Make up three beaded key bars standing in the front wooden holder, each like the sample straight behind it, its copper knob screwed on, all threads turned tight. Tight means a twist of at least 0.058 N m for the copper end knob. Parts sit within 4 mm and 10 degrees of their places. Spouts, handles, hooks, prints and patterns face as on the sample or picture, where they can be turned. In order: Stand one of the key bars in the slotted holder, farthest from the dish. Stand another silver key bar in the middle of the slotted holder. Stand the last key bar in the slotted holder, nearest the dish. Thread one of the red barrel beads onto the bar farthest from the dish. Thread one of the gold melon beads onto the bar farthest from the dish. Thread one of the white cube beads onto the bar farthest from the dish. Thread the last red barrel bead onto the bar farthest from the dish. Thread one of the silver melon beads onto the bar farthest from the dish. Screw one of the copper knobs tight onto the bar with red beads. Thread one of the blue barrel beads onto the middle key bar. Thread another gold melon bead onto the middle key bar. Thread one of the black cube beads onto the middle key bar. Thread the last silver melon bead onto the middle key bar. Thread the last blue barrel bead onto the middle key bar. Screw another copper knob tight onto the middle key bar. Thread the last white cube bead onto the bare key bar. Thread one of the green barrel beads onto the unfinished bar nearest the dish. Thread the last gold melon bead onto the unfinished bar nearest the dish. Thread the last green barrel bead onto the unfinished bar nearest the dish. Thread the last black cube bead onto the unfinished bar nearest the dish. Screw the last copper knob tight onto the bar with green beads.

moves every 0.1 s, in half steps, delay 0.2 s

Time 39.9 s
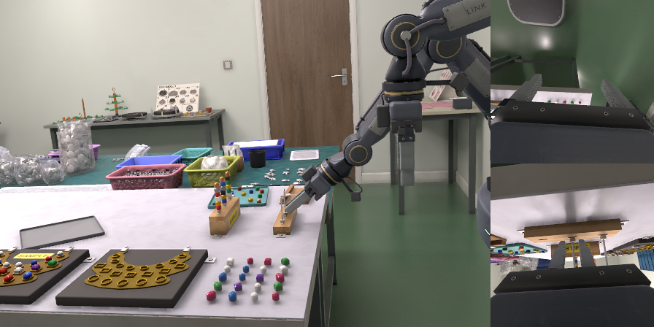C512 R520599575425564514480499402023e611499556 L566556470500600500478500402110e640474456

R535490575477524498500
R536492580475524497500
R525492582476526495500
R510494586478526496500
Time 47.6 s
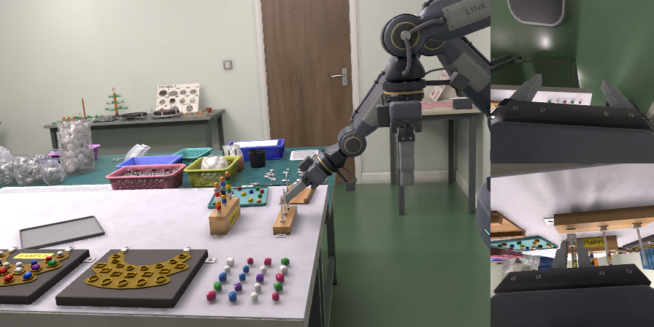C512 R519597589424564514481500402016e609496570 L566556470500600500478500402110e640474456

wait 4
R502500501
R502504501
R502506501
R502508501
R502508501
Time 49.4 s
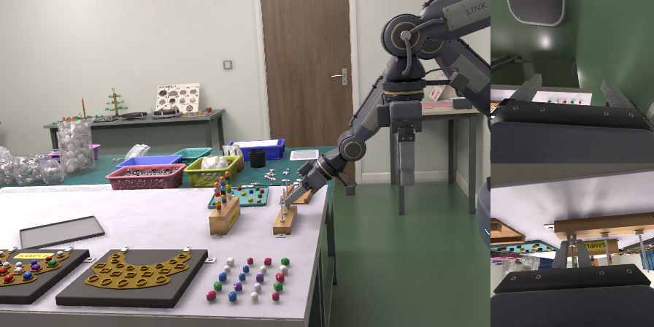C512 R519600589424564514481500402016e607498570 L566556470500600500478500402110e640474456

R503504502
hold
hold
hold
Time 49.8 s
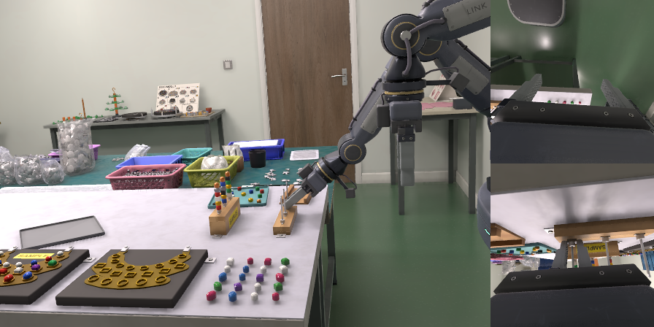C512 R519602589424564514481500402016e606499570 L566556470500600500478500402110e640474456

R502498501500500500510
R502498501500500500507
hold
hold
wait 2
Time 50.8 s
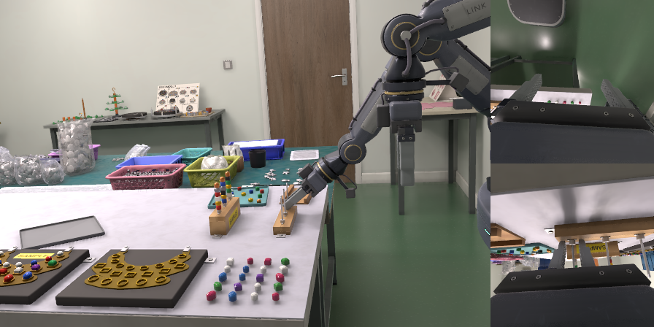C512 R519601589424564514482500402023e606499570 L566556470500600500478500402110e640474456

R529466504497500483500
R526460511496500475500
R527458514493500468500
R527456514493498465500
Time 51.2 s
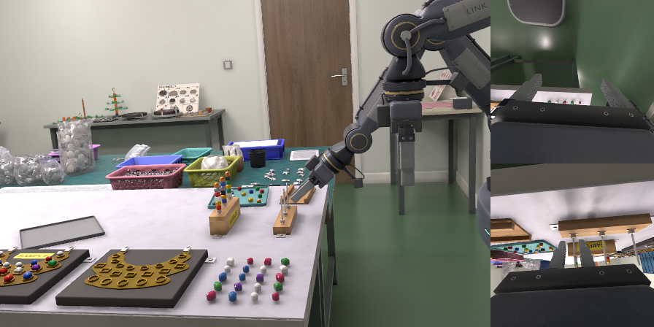C512 R525596589429569514482500402023e612492571 L566556470500600500478500402110e640474456

R528454515493498465500
R528452515494498464500
R530452517494500464500
R530454517494500464500
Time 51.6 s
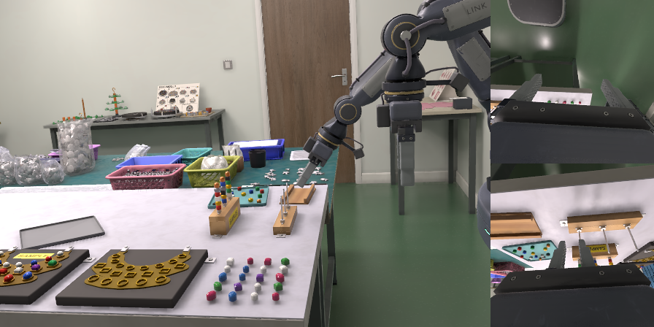C512 R530587592447584509483500402023e620485578 L566556470500600500478500402110e640474456

R530456517494500464500
R528454515492498463500
R528456515492498463500
R527458514493500465500
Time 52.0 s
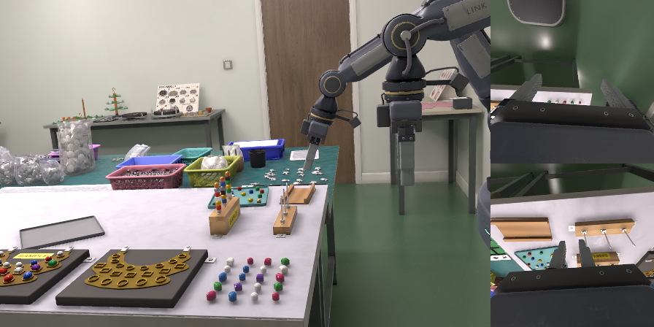C512 R536577596471596506483501401023e622484582 L566556470500600500478500402110e640474456

R525466510495500472500
R519476508497500480500
R512484504498500489500
hold
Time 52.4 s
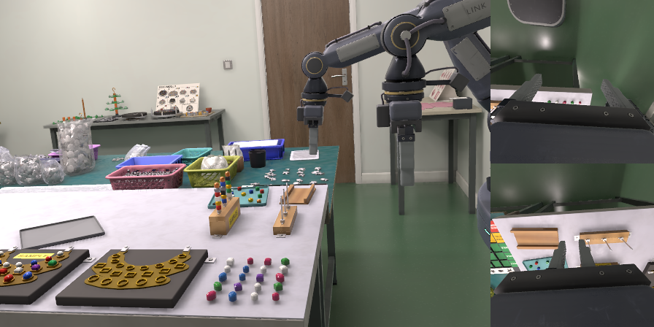C512 R541568599495600501484500401023e618487585 L566556470500600500478500402110e640474456

hold
R503500502
hold
hold
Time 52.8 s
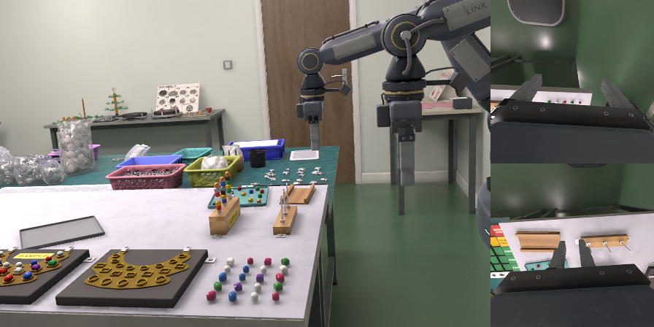C512 R542566599500600500484500401023e617487585 L566556470500600500478500402110e640474456

hold
B505497500
B514490501
B525483502
B535477503
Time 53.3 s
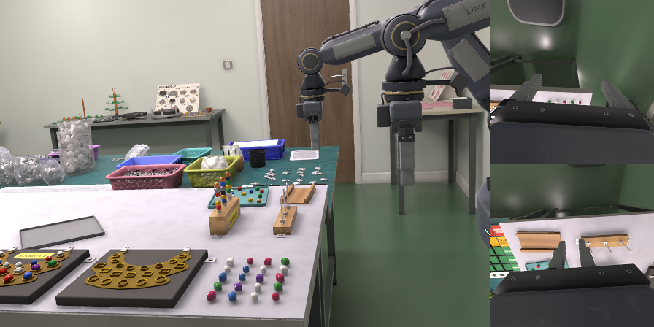C512 R542566599500600500484500401023e616487586 L566556470500600500478500402110e639474457

B542473503
B548468504
B552465504
B555463504
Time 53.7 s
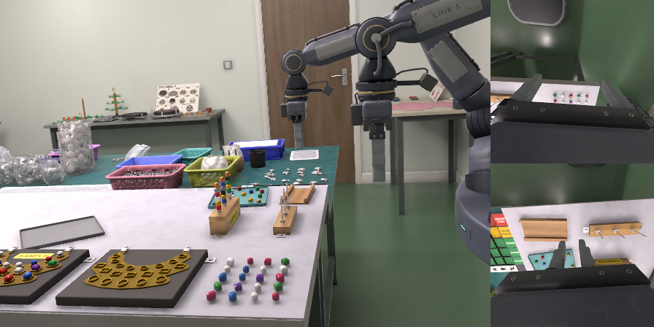C512 R530566611500600500485500401023e605487597 L555556481500600500478500402110e628474468

B554464504
B552466504
B549468504
B544471503
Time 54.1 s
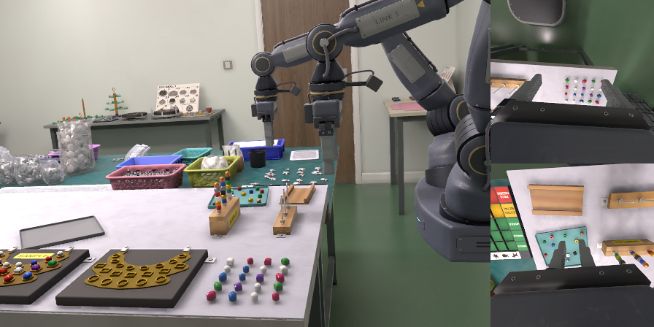C512 R510567629500600500486500401023e585487617 L536556500500600500480500402110e610474488

B536476503
B526482502
B517488501
B507496500
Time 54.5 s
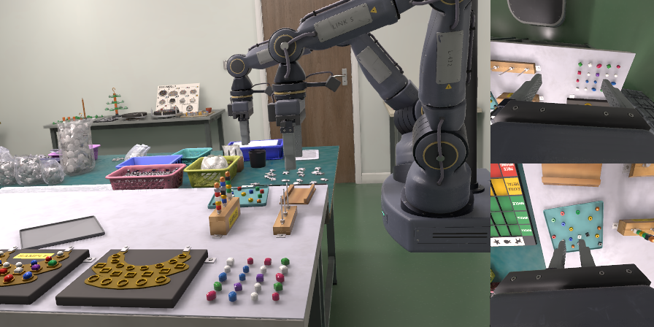C512 R493567644500600500487500401023e569487632 L520556515500600500481500402110e595474503

hold
hold
hold
hold
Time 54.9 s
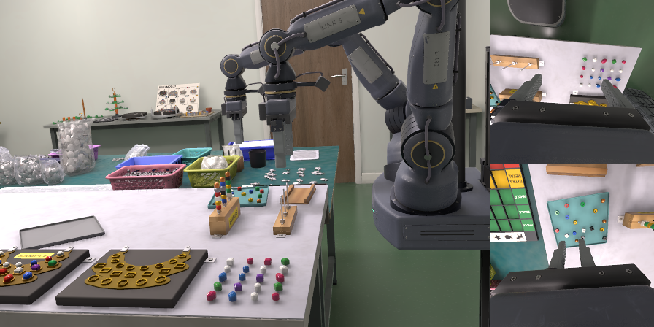C512 R490566647500600500487500401023e565487636 L517556518500600500481500402110e592474507

hold
hold
R503498500
hold
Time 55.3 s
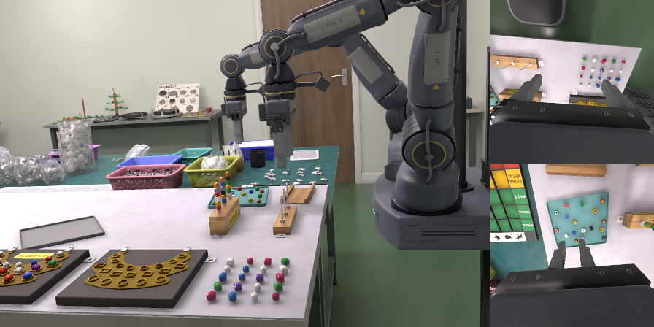C512 R489566647500600500487500401023e565487635 L517556518500600500481500402110e591474507

hold
R507512500
R513528502500498500500
R524552505500496500500
R533574506500494500500
R540588506500494500500
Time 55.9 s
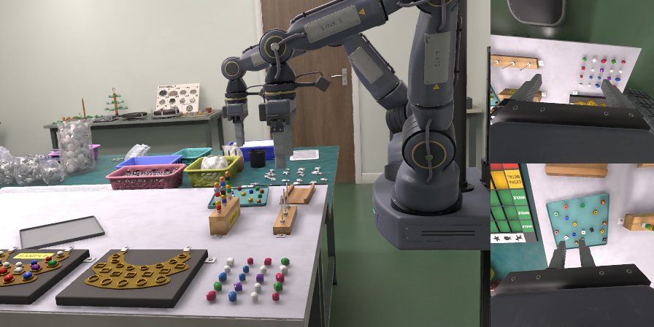C512 R490569647500600500488500401023e565487635 L517556518500600500481500402110e591474507

R541592505500494500500
R539588504499494502500
R536580504499494502500
R529560504500496500500
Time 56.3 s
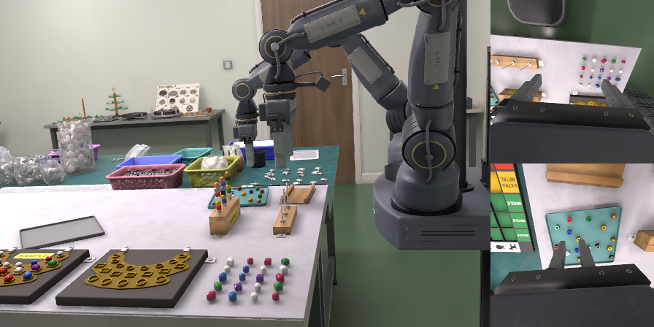C512 R498587648500600500492500400023e564488637 L517556518500600500481500402110e591474507

R518538503
R509516501
hold
hold
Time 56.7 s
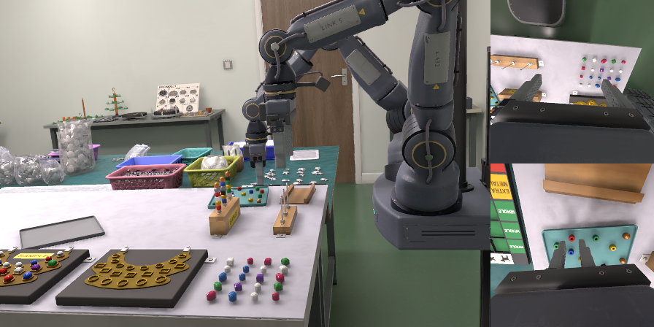C512 R503601649500600500495500400023e561490638 L517556518500600500481500402110e591474507

R502498501
R502500501
R502504501
R502510501
R502518501
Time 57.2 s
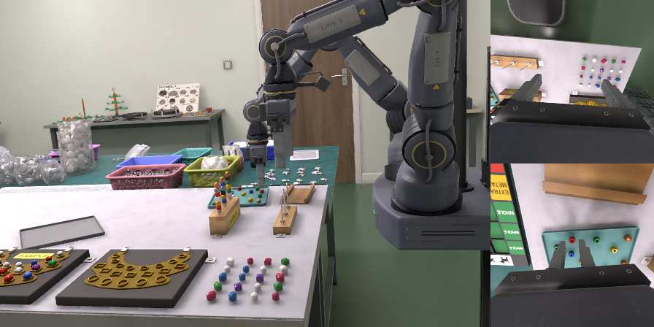C512 R504601649500600500495500400023e561490638 L517556518500600500481500402110e591474507

R502524501
R503522500
R503516500
hold
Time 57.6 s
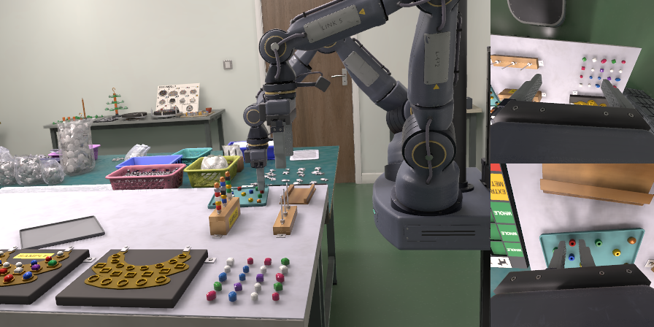C512 R504605649500600500495500400023e559492638 L517556518500600500481500402110e591474507

hold
R502498501500498500477
hold
hold
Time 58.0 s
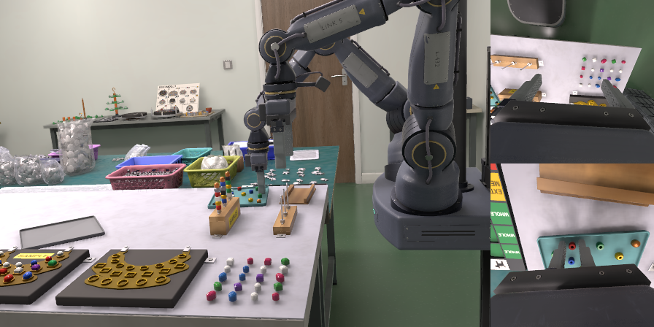C512 R504607649500600500495500400023e558493638 L517556518500600500481500402110e591474507

hold
hold
hold
R503496500
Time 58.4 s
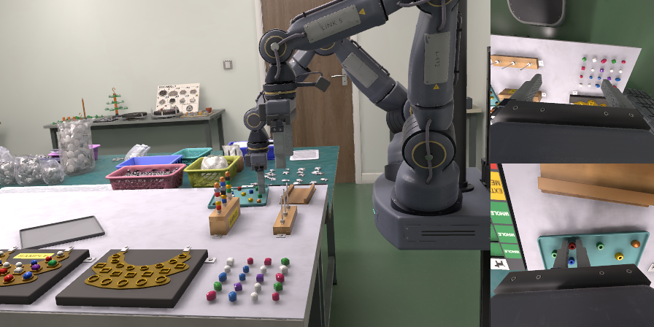C512 R504607649500600500496500400013e558493638 L517556518500600500481500402110e591474507

R503482500
R502468497
R503460485e518482486
R506460465500496500500e522480476
R509464433500492500500e525480466
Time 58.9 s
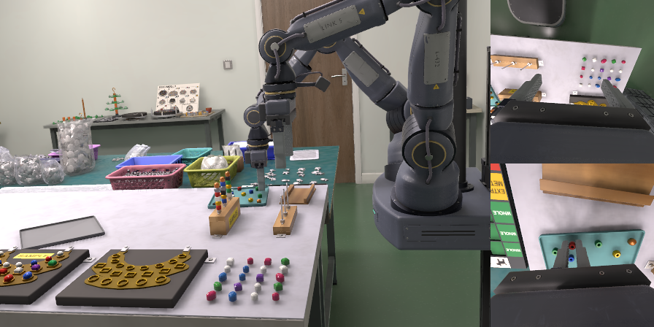C512 R504604648500600500496500400012e560491638 L517556518500600500481500402110e591474507

R514468409500490500500e525482459
R515468397500488500500e524482453
R514468394500488500500e524486453
R515468393498488499500e524488453
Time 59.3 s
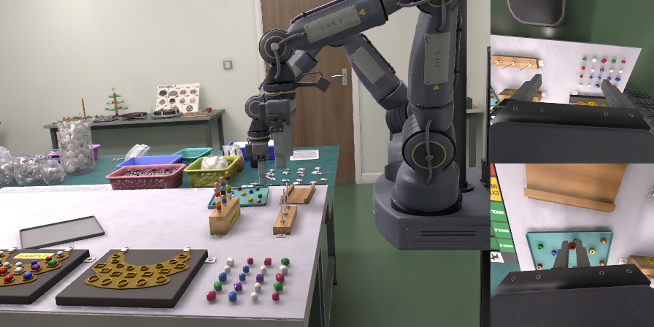C512 R505596635500600500501500400012e565487631 L517556518500600500481500402110e591474507

R514468394498488499500
R514466392500488500500
R515468390499486502500
R515470393499486502500
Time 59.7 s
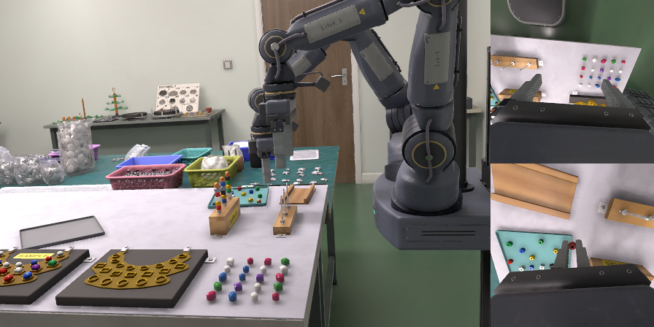C512 R508590613500600500509500400012e571484621 L517556518500600500481500402110e591474507

R517474391498488499500
R515480390500488500500
R515490393500488500500
R515494393500488500500
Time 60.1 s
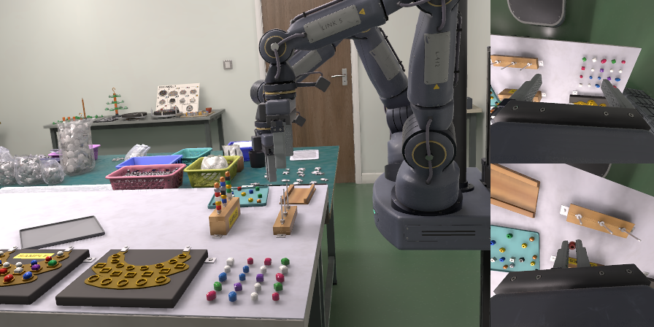C512 R512583589500600500519500402012e575484612 L517556518500600500481500402110e591474507

R514498402497488500500
R511498427497490500500
R508498451e502514470
R504498478500498500500
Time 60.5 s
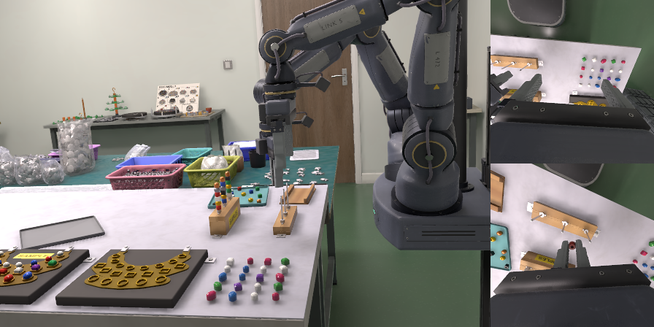C512 R514582566500600500528500404012e575488601 L517556518500600500481500402110e591474507

R504500495
hold
hold
R502502504
